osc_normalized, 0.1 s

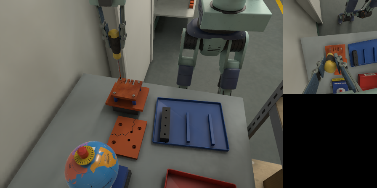R 402 -409 261, 0 -1 -100, -8 100 -1, 32. Base. Camera 902 -241 589, -65 -12 -75, -14 99 -3

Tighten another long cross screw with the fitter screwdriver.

[-0.002, 0.004, 0.000, 0.003, -0.007, -0.311, 0.67, 0.000, 0.000, 0.000]
